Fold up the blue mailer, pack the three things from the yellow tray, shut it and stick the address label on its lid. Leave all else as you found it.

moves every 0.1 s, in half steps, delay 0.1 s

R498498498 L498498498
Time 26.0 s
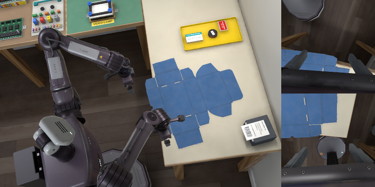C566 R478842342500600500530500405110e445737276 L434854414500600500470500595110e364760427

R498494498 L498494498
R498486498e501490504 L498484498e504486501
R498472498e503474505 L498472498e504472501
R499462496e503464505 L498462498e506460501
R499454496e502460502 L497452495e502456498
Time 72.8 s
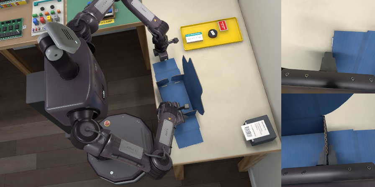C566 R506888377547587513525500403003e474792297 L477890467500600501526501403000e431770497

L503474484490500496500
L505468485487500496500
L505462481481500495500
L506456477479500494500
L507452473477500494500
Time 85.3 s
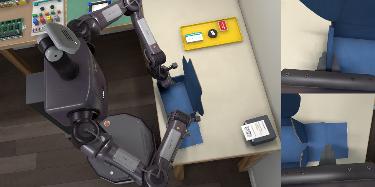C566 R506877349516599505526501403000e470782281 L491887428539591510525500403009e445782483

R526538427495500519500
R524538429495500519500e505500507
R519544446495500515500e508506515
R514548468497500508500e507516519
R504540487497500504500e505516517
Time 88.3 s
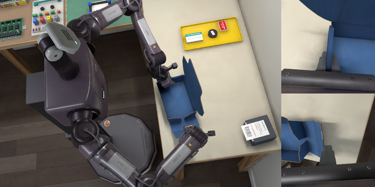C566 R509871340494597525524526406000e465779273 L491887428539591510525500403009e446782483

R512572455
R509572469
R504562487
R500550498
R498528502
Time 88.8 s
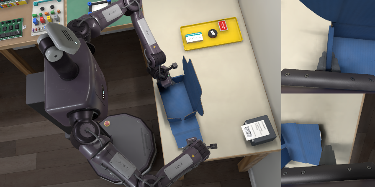C566 R511889333494596526524526407000e464786276 L491887428539591511525500403009e445781483

hold
hold
hold
R502500500
hold
R499500504
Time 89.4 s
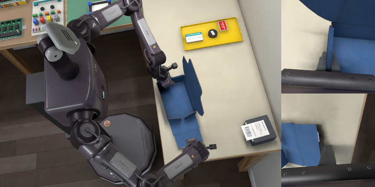C566 R511890333494597525524526407000e464786276 L491887428539591511525500403009e445782483

R496500511
R493492517511500504500e502496500
R495480517531500509500
R496466513543500511500
R495460517547500510500
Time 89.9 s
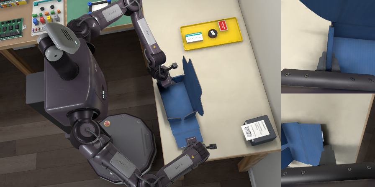C566 R510887337490591540522541412000e462786273 L491887428539591511525500403009e445781483

R494454525545500510540
R492448537541502507540
R490448545526504500540
R491460543503508492540
R493470543487512484540
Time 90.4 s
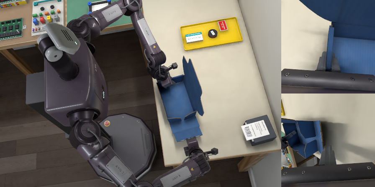C566 R508874345488573567519568429007e457786268 L491887428539591511525500403009e445781483

R493478543481512481540
R495486544487512482540
R494494546497512483532
R492498549501512484500e496506499
R490498559503512484500
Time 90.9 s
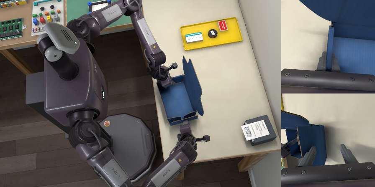C566 R506869357508580560520558421075e453785265 L491887428539591511525500403009e446781483

R490502559505512485475
R494510548505512483500
R495512540501510482500
R493512539496508485500
R492510537492506488500
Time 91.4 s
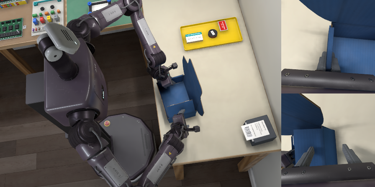C566 R504870371527575560521557420064e453791267 L491887428539591511525500403009e446781483

R493510529487504492500
R494510525479502490494
R495512519470500487500
R496518511466500486496e535512544
R499520504467502488500
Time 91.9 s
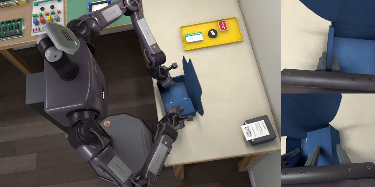C566 R502873378538581545523539411040e459796276 L491887428539591511525500403009e446781483

R500520498469502491500
R501522496469500491500
R501524494469500491500
R503526492471500491500
R503530494477500494500
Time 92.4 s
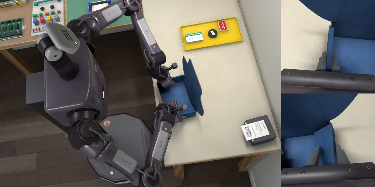C566 R502878378546586521524511404040e464800287 L491887428539591511525500403009e446782483

R501536494484500497500
R501538494490500498460e509504520
R501530496
R503516494
R504508490
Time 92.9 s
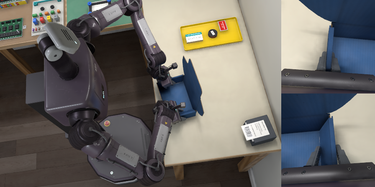C566 R502886377549586512524500403040e466802292 L491887428539591511525500403009e446782483

R504502489
R504498487
R502498490
R501498496
L498520500
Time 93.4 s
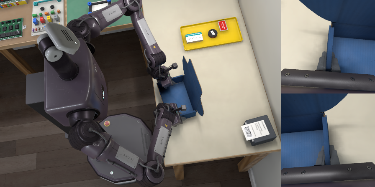C566 R503886375549587512524500403009e465801290 L491887427540591511525500403009e446782483

R501496496
hold
hold
hold
R501508496502500500507 L498518500500500500507
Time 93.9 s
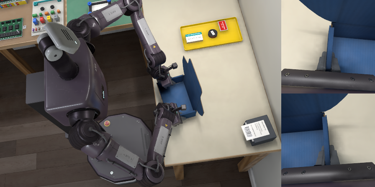C566 R503886375549587512524500403009e465801290 L491887427540591510525500403009e446781483

R501520496
R501526496
R501534496 L500516500500502500500
R501536496500500502507 L500514500500502500507
R501540496
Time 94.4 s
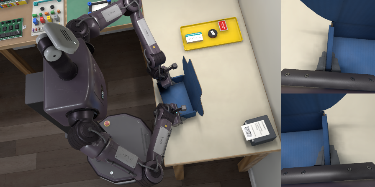C566 R503888375548587512524500403010e465802291 L491887427540591510525500403010e446782483

R503538496
R503536496
hold
hold
hold
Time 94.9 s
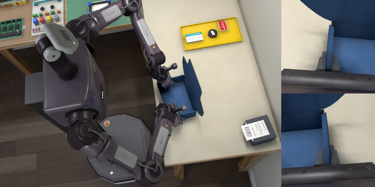C566 R503888375547588512524500403010e465802291 L491887427540591510525500403009e446782483

hold
R503518496 L498512500
R503504496 L498514500
R505500497e507490497 L498520500
R504500499 L500524500
L500528502
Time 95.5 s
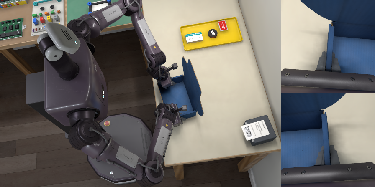C566 R503888375547588512524500403010e465802291 L491888427539592510525500403010e446782483

L500532502
L502532502501500496507
hold
hold
hold
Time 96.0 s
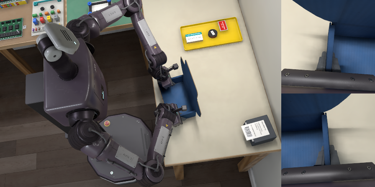C566 R503888375547588512524500403010e465802291 L491889427537593509525500403010e446783482

hold
hold
hold
R502484498501500496505 L504496501503500492505
R502470498 L504468503e501482506
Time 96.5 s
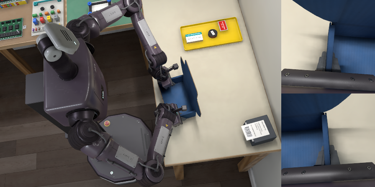C566 R503888375547588512524500403010e465802290 L491889427536593509525500403010e446783482

R502474498 L502466502
R494488497 L494482499
hold
hold
L500500502
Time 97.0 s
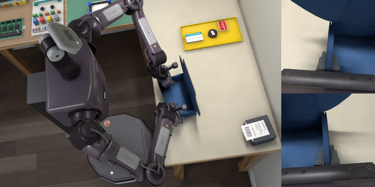C566 R503883374549586513524501403009e465800289 L491884427539591510525500403009e446780483

hold
hold
hold
hold
B501503498
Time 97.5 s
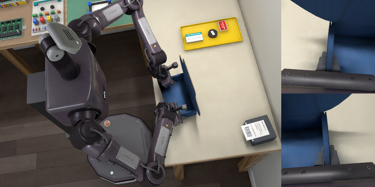C566 R503884375549586513524501403009e465800289 L491884427539592510525500403009e446780483

B504510493
B509521485
B515532478
B519542471
B522549466
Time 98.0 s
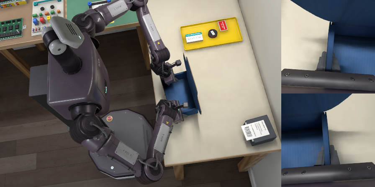C566 R507884380549586510518501402009e464801298 L499884434540591508519501402009e457780493

B524554463
B526556461
B526556460
B525555461
B523551464
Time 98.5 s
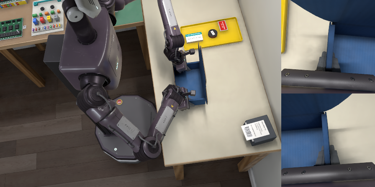C566 R518884395550587502503501400009e462800319 L517884449540592502504500400009e485780513

B521545468
B517537473
L497496495500500498500 B512528480
B507518488
B503507495
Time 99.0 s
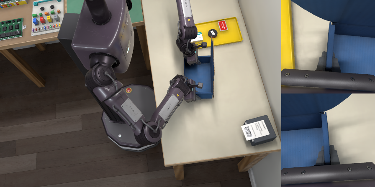C566 R526884402550587497494500400009e462800331 L530885456540592498495500400009e503780523

hold
hold
L498498500
hold
hold
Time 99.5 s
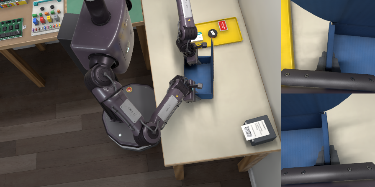C566 R525884401550586498494501400009e463800331 L529884455540591498495500400009e503780522

R500516502498500500490 L500516502500500500490
R500530498498500502519 L498530500498502498519
R500520498 L498520500
R498504498
hold
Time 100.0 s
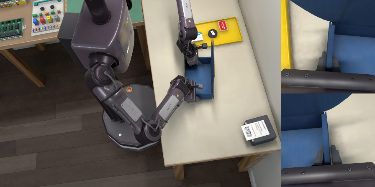C566 R525887402549587497494500400028e463801333 L530888456540592497494500400023e503782522

L496502499500500498500
hold
R498500500
hold
hold
R476460500500500498505 L478460498500502498505
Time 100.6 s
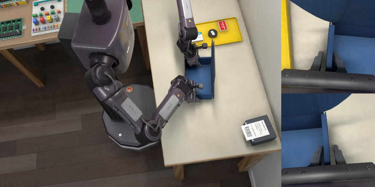C566 R525887402549587496494499400028e463802333 L530888456540592498494500400028e503782522

R453420502e482492477 L460418499
R442402506e482500485 L455398501
R446402505500494500540e489504494 L456404511500498498540
R473408493498464512540 L480434549500494502540
R500418478496434522540 L503468590501488504537
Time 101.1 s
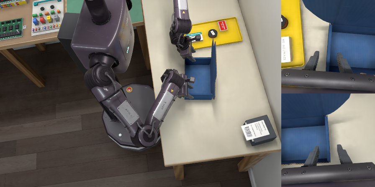C566 R514864401546589502505499400062e459799328 L520866460540592498495500400062e500773531

R518436456493420527528 L512496611501486504500
R522458439489418527500e502426462 L512514611499488506500
R519488424488418524500e513422474 L510524609499488506500
R512514417484418522500e518432487 L507530605499486504500
R496532414481418519500e519452497 L505528588499488504500
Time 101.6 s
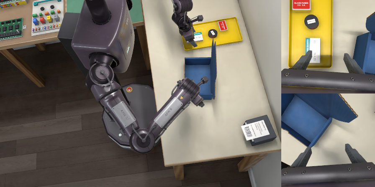C566 R519857384515598516574500432090e460780318 L524870490535593503508500400084e479769553

R478538415477418514500e516462501 L505522566500492502500
R459528416474418510500e507458495 L502512535
R451510421475424506500e498452489 L498504510500498500500
R464500449485452504500 L498500500
hold
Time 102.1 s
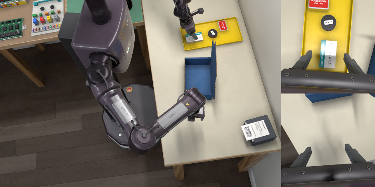C566 R510863364500600501600500493090e460769316 L525874500534594504512499401084e473768556

L498498500
hold
R500500502498500500500
R498498500
R496498499 L496498499
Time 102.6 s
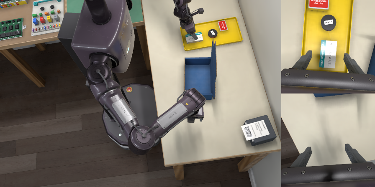C566 R510863364500600499600500494090e460769316 L525874500534594504512499401084e473768556

L494498499
hold
hold
hold
L498528500
L498556500
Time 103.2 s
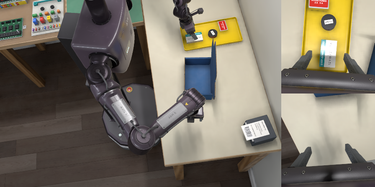C566 R510863364500600499600500494090e460769316 L525874500534594504513499401084e474769556

L498566500e532520479
L500560500500502500500e532518477
L498536500
L496510499
hold
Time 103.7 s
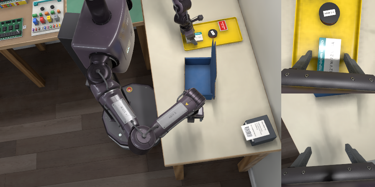C566 R511863364500600499600500494090e460769316 L525889500534594504512500401084e479773552

L496498501500500500497
L498498500
hold
hold
L498498500500500500497
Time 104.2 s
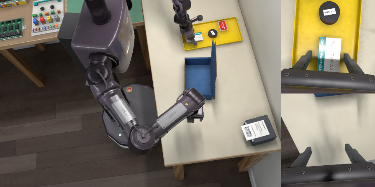C566 R510863364500600499600500494090e460769316 L525889500534594504512500401081e479773552

hold
L498498500500500498497
hold
L498500502500500500497
hold
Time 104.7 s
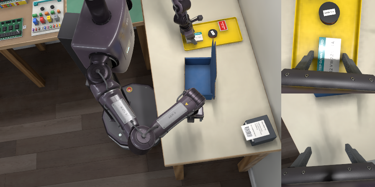C566 R510863364500600499600500494090e460769316 L525888500534594504512500401072e479773552

L498498500500500500497
hold
L498498500500500500497
hold
L498498500500500500497
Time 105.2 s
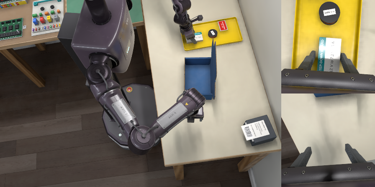C566 R510863364500600499600500494090e460769316 L525889500534594504512500401066e479773552

hold
L498498500500500500497
hold
L498500500500500500497
hold
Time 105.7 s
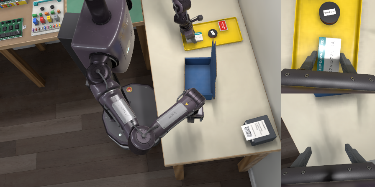C566 R510863364500600499600500494090e460769316 L525888500534594504512500401057e479773552

L498498500500500500497
L498498500
L498498500500500498497
hold
hold
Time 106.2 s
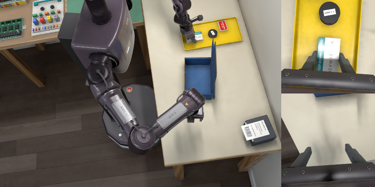C566 R510863364500600499600500494090e460769316 L525889500534594504512500401055e479773552

hold
L499460494500500500497
L499422480
L498420449500504500500
L498438416502508500500
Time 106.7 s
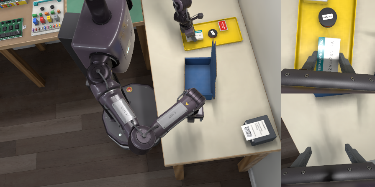C566 R510863364500600499600500494090e460769316 L525878497534594503511499401055e478770553

L499450400502508500500
L500456394500508500500e581498430
L500464394500508500500
L496470394500508500500
L494478391500508500500
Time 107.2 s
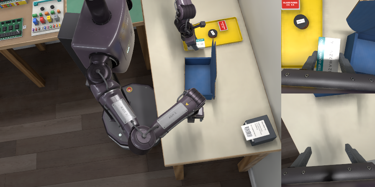C566 R511863364500600499600500494090e460769316 L525866469534594501503500400055e498770534

L496486392500508500500
L498496390500508500500
L498502390500508500500e541512391
L498506390500506500500e531512390
L500508391500506500500e521510390
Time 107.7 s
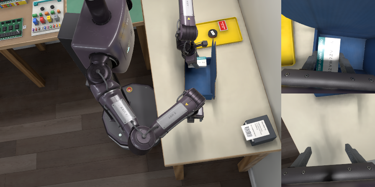C566 R510863364500600499600500494090e460769316 L525865438534594499496500400055e511774505

L498510392e513496385
L499510400e504494391
L500504439
L497500483
hold
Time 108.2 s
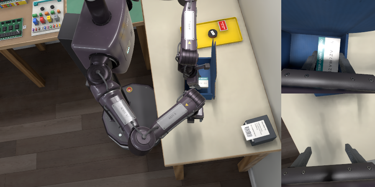C566 R510863363500600500600500494090e460769316 L525867414534594498494500400055e512774484

hold
hold
hold
L502532502
L507564505500498498500
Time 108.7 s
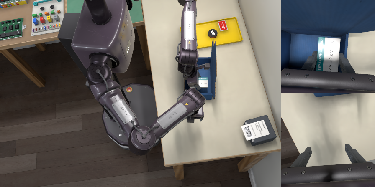C566 R510863364500600500600500494090e460769316 L525868415534594498494500400055e512775484

L505578507
L501576504
L497560504
L498538502498500500508
L498518502
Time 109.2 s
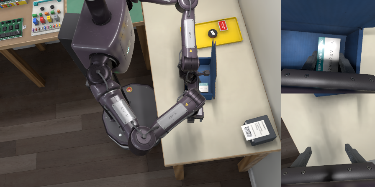C566 R510863364500600500600500494090e460769316 L526887416534594499495500400055e509785482

L497506504
hold
hold
L498498502
hold
hold
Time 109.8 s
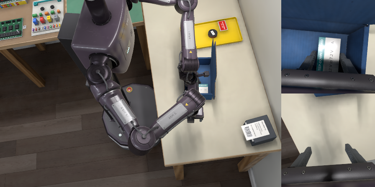C566 R510863364500600500600500494090e460769316 L526889416534594498495500400063e509785482

hold
hold
L499498504
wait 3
L497456504
L497412504500500500509
L499396506e516446515
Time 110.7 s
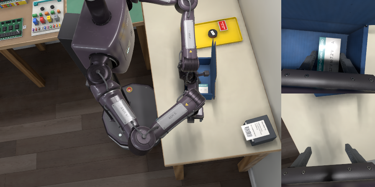C566 R510863364500600500600500494090e460769316 L526882416534594498495500400063e511781484

L497406520e512450522
L490438557e509462556
L488472597
L489488616
L492492618
